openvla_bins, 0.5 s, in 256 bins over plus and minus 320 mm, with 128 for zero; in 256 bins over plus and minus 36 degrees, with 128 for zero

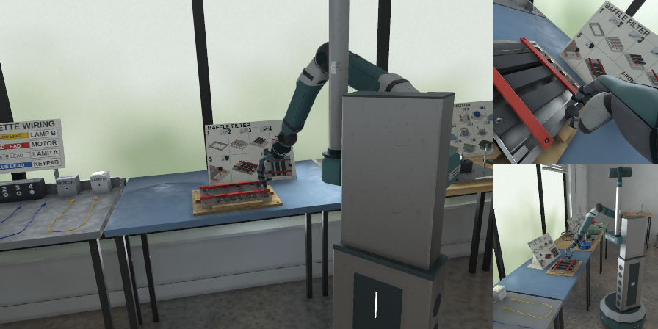R 75 69 1585, -11 97 20, -42 -23 88, 18, tips 6 30 123, 24 62 125, 5 65 125. Base. Camera 573, -6 -96 -27

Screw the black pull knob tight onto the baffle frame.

128 128 128 124 137 140 6 130 128 128 128 127 127 128 128 128 128 128 128
